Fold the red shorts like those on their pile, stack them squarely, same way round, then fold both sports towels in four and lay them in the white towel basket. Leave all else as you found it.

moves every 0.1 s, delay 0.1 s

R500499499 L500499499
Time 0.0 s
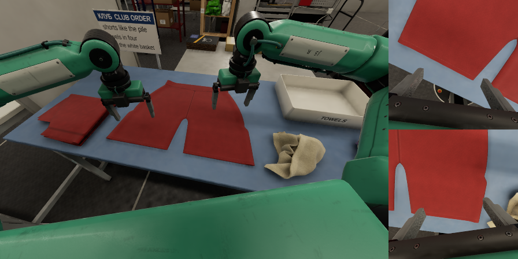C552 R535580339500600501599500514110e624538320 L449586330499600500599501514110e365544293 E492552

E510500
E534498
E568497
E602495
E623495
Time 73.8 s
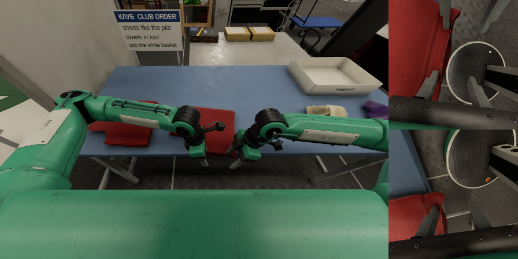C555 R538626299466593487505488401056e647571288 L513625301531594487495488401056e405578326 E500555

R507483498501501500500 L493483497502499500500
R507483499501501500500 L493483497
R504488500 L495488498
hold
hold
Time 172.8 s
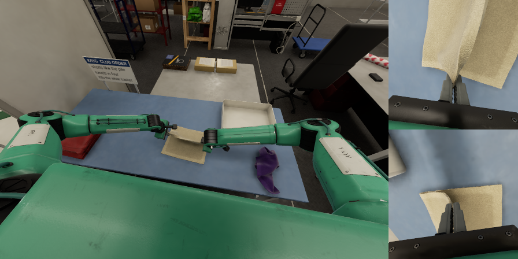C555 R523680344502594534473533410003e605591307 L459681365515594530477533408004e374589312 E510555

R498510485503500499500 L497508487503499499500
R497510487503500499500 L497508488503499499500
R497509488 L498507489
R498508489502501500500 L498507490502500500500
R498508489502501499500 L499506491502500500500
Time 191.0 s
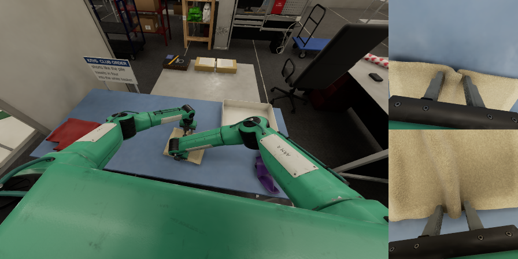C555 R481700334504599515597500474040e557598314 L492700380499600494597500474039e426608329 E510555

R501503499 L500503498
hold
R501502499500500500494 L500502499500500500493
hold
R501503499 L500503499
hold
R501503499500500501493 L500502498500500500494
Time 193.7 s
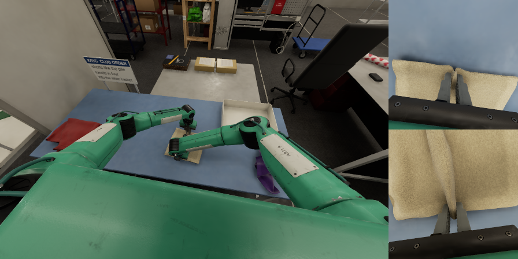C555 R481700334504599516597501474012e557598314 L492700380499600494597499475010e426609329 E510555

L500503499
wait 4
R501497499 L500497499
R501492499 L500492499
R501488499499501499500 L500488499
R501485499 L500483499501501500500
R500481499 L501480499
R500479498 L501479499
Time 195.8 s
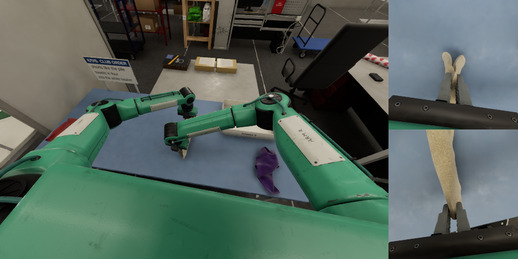C555 R482666334504599516597500475012e565576321 L493666379499600497597500475010e414595333 E510555

R503470499 L503471498501499500500
R503473499 L503472499501499500500
R503476498500499500500 L503475498
R503479498 L502478498501500500500
R503481498 L502482498
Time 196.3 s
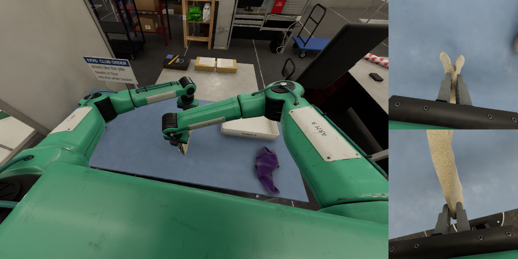C555 R483651334505598517597499476012e568567323 L494651379499600499597500476009e412588335 E510555

R503483498501499500500 L502484498
R503486498 L502485499500499500500
R502488498 L502487498501499500500
R501492499 L502492498
hold
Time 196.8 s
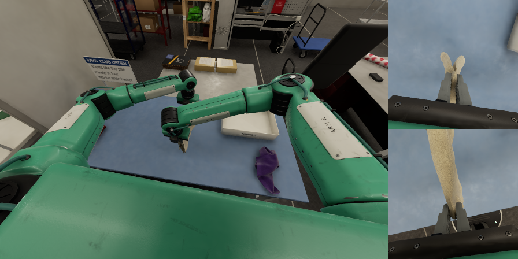C555 R484643333505598518597500477012e570562323 L494643379499600500597500477009e411585336 E510555

hold
hold
hold
R501499498
hold
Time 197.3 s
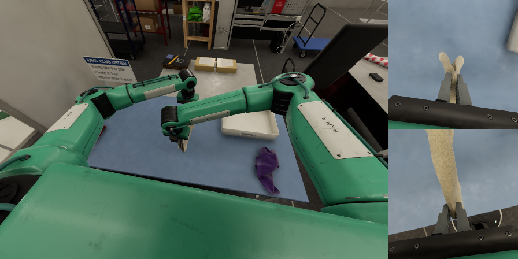C555 R484642333505598518597500477012e570562323 L494642379499600500597501477009e411585336 E510555

L500498499
hold
hold
Re501503500 Le502502502
R501498499
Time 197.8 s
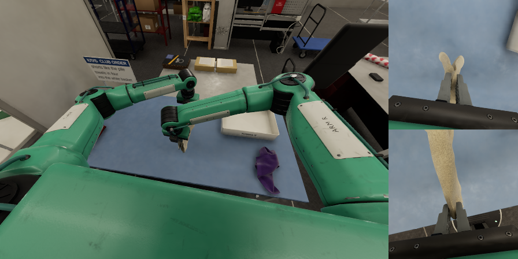C555 R484642333505598518597500477012e570562323 L494642379500600500597500477009e411585336 E510555

Re501505500 Le501505502
Re501505500 Le501506502
Re501507500 Le502508502
Re502506500 Le502507502
Re502507500 L501498498e502508502
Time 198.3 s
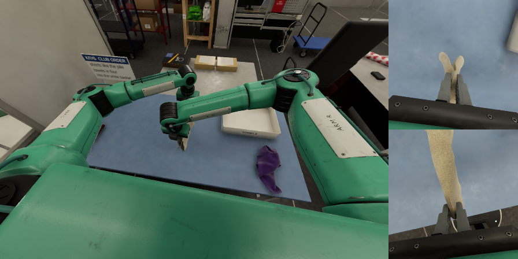C555 R484637333505598518597500477012e571559323 L494637379500600500597500477009e410582337 E510555

Re502508500 Le501510503
Re502508500 Le501510503
Re502509500 Le502511503
R501498498e502509500 Le502511503
Re502510500 Le502512503
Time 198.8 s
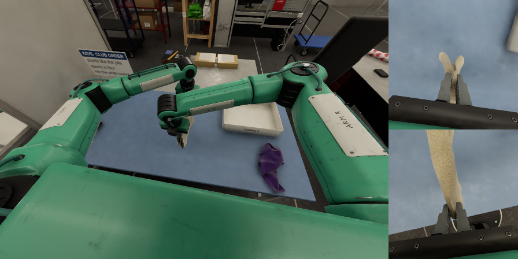C555 R484629333505598518597500477012e571554324 L494629379500600500597501477009e410579338 E510555

Re502510500 Le502512503
Re502511499 Le503512503
Re502511499 L501498499500500500500e503512503
Re502511499 Le503512503
Re501511499 Le503513503
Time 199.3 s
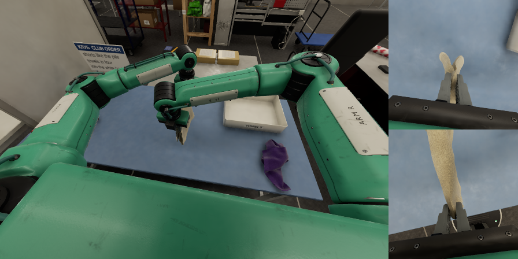C555 R484617333505598518597500477012e572548323 L494617379500600500597500477009e410574339 E510555

Re501511499 Le503513503
Re501512499 Le503513503
Re501512499 Le503513503
Re501512499 L501499499e504512503
Re501511499 Le503511503
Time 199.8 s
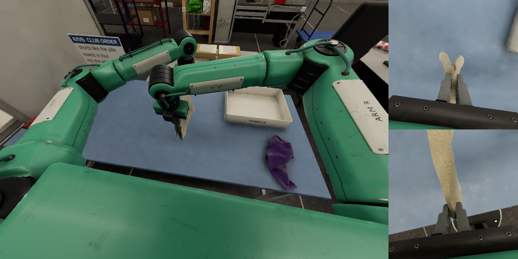C555 R484605333505598518597500477012e573541323 L494605379500600500597500477009e411568340 E510555

Re501511498 Le503511502
Re501512498 Le504513502
R501500499e500512498 Le504513502
Re500512498 Le504512502
Re500512498 L501499498e504511502
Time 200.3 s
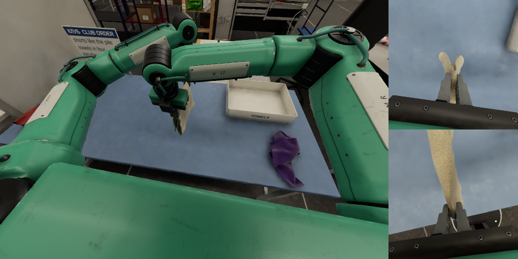C555 R484594334505598518597500477012e573535322 L494594379500600500597500477009e412562341 E510555

R501499498e500511498 Le504511502
Re500511498 Le504511502
Re500512498 Le504510502
Re500510498 L501499499e504509501
Re499508498 Le504508501
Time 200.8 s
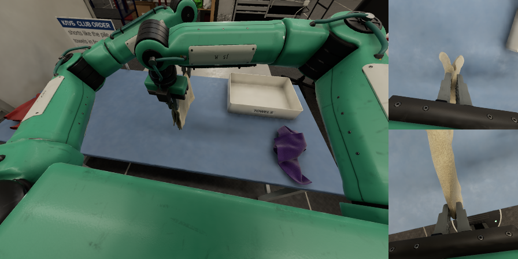C555 R484583333505598518597500477012e574529321 L494583379500600500597500477009e413557342 E510555

Re499507499 Le503506501
Re499507499 Le503506501
R500500499 L501500499
Re500506500 L501500499500500500500e502505501
Re500505500 Le502504500
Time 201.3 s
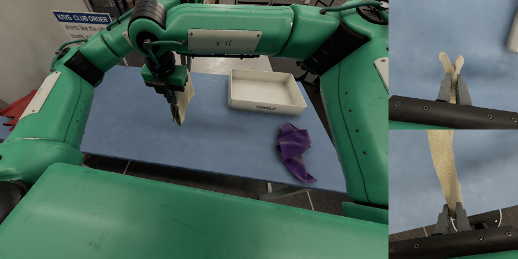C555 R484577334505598518597500476012e573526320 L494577379500600500597500477009e414554342 E510555

hold
hold
hold
R501500498
hold
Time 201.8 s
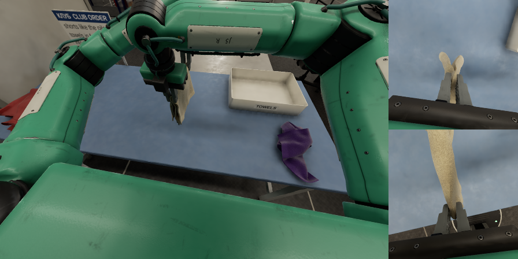C555 R484575334505598518597500477012e573526320 L494575379500600500597500477009e415553343 E510555

hold
hold
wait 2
B503496494
B510487480
L503500499 B519476463
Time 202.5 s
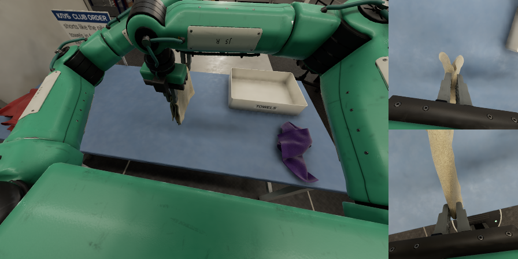C555 R484576334505598518597500477012e574526320 L495575379500600500597500477009e416553343 E510555

B527466449
B532458438
B535453431
B534453431
B531459438
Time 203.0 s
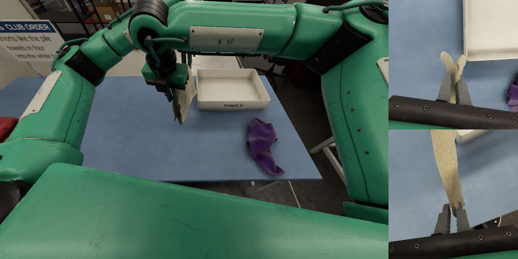C555 R485576334505598518597500477012e575526319 L495576379500600500597500477009e416553342 E510555

B526466448
B519475462
B511486479
hold
R496499498
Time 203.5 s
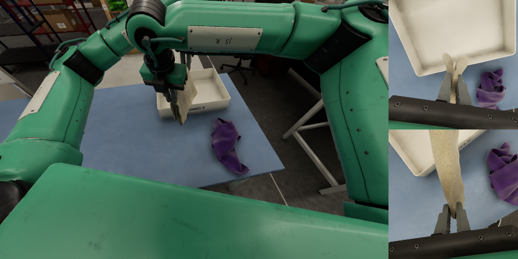C556 R483576333504598518597500477011e571526319 L494576378499600500597501477009e413553342 E510555

L496499499500501499500
hold
hold
hold
hold
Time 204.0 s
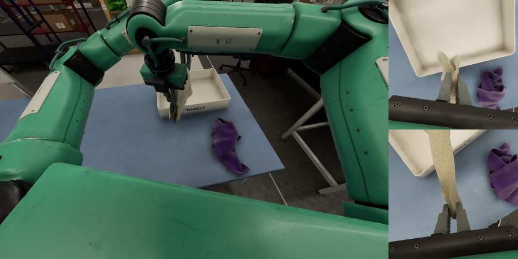C555 R484576334505598518597500477011e574526320 L494576379500600500597500477009e415553343 E510555

hold
hold
hold
hold
hold
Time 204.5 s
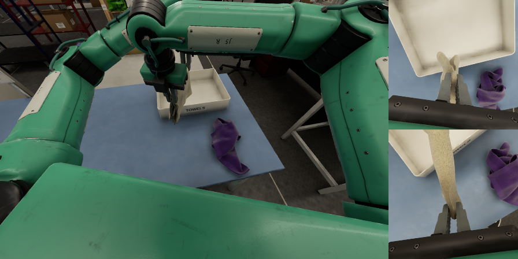C555 R484576334505598518597500477011e573526320 L494576379500600500597500477009e415553342 E510555

R500500502500499500500 L498500502500499500500
R498500506500498500500e499503501 L494500506500498500500e496493499
R497500509500497500500 L492500509501497500500e494487498
R496500511501497500500 L490500510501497500500e492483497
R495501512501496500500 L489501512501496500500e492486497
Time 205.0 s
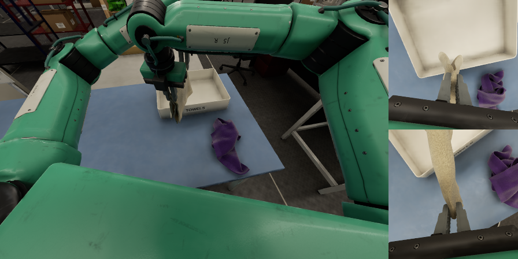C555 R483575336504598518598499480011e573526320 L492576382500600500598500480009e413550342 E510555

R495501514501496501500 L488500514501496500500e493486497
R494502515501495501500 L486501516501495500500e494486497
R494502518501494500500 L483502518501494500500e494491497
R492501521501493500500 L481501520501493500500
R491502522501492500500 L479502522501492500500
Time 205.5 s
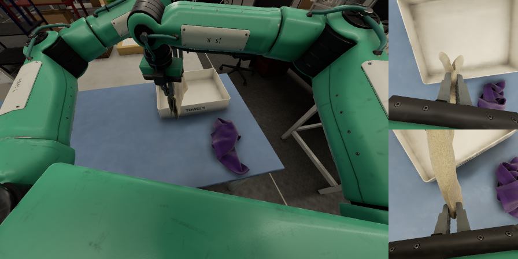C555 R480577345503598519599500488011e570528320 L485577390500600501599501488009e408543340 E510555

R491502523501492501500 L479502524502491500500
R491502523501492501500 L479502523502492500500
R491502523501492500500 L479502523501492500500
R491502522501492500500 L479502522501492500500
R492502521501492500500 L481502521502492500500
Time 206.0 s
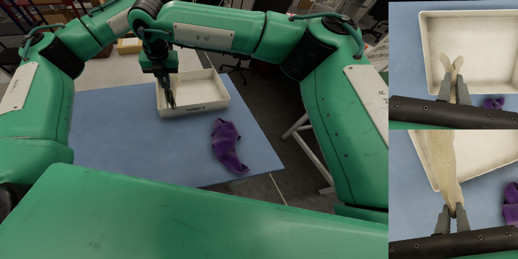C555 R475579357500598520600500502011e564531321 L473579403500600503600500502009e406544339 E510555

R493502519501493501500 L482501519502493500500
R494501516501494501500 L485501517501494500500
R495501514501494500500 L487501515501494500500
R495501512501495500500 L489501513501495501500e506497502
R496500511500496500500 L490500510501496501500
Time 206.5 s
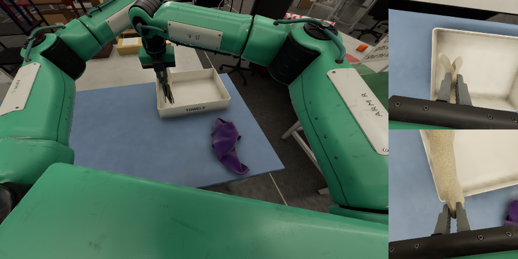C555 R471580367497598520599500514011e558533322 L464580413500600504599500514009e406545339 E510555

R497500509500496500500 L492499508501496500500
R497500507501497500500 L493500507501496500500
R499499504501498500500 L496499504
hold
hold
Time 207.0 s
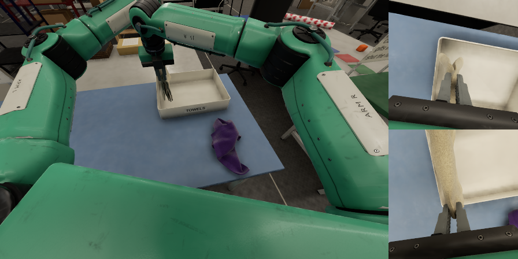C555 R469581372496598521598500519011e555535322 L460581418499600505598500520009e407544339 E510555

R501499498
hold
L500499499
R501499498500499500500
hold
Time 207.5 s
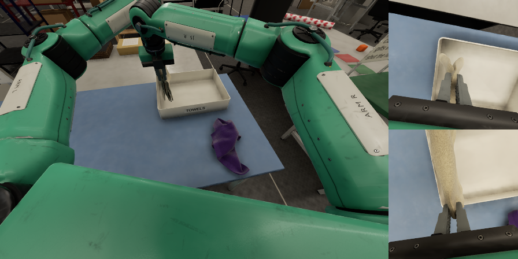C555 R469581372496598521598500520011e555535322 L460581418499600506598500520009e407544339 E510555

hold
hold
hold
hold
hold
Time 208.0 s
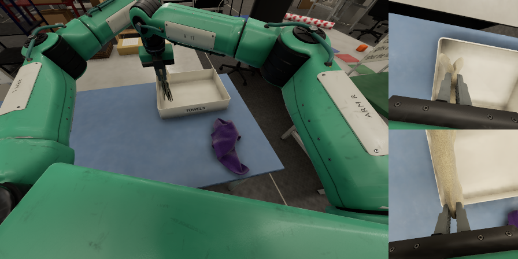C555 R469581372496598521598500520011e555535322 L460581418499600506598500520009e407544339 E510555

hold
hold
hold
hold
hold
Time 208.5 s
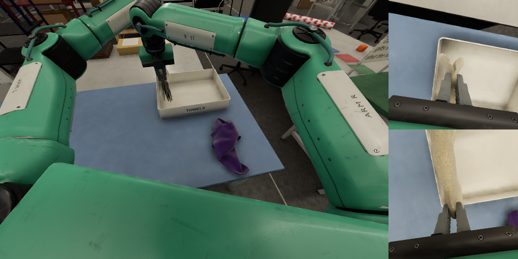C555 R469581372496598521598500520011e555535322 L460581418499600506598500520009e407544339 E510555

hold
hold
hold
hold
hold
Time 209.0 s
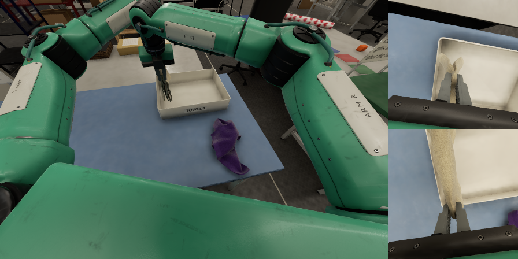C555 R469581372496598521598500520011e555535322 L460581418499600506598500520009e407544339 E510555

hold
hold
hold
R499503499 L499503499
R497507499500499501500 L498508499
